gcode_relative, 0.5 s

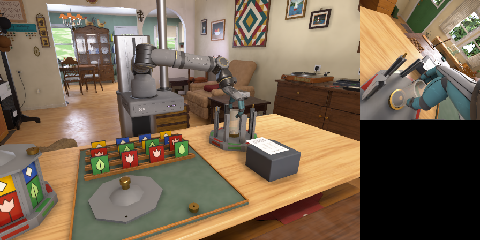R 489 281 123, 1 -1 -100, 100 6 1, 35, tips 14 12 105, 18 59 105, 4 59 105. Base. Camera 1179 -257 381, -88 36 -32, 39 92 -2

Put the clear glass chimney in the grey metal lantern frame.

G91 G1 X0.2 Y0.3 Z3.9 A0.0 B0.0 C0.0 S20.1
